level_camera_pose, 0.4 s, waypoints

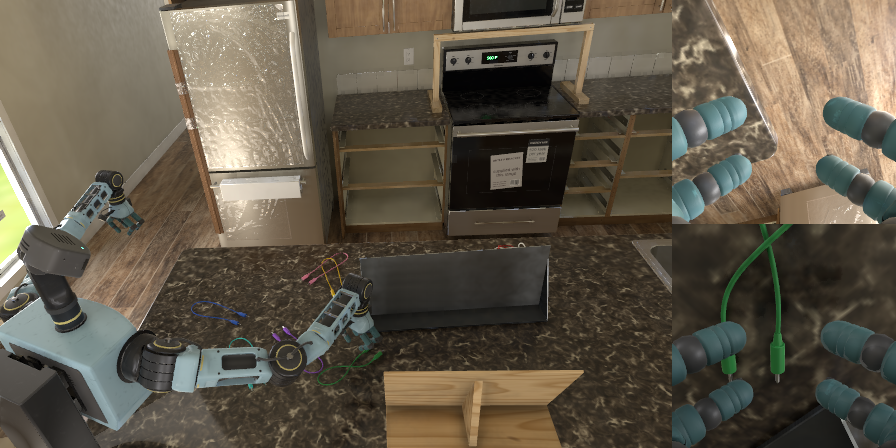R -23 1099 1029, -4 100 -2, -72 -1 69, 35, tips 19 -26 110, 19 26 110, -19 26 110, -19 -26 110. L -849 927 1484, -1 100 -1, -91 0 42, 36, tips 19 26 111, 19 -26 110, -19 -26 110, -19 26 110. Base. Camera 1146, -5 54 84, 100 8 0
R494775507496600498428499569035t500500500i500500500m500500500r500500500 L288732621499600499409500542036t500500500i500500500m500500500r500500500 B500500500

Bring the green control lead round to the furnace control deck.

R496778507498600498429500570035t500499500 L288732621500600499409500542036i500499499
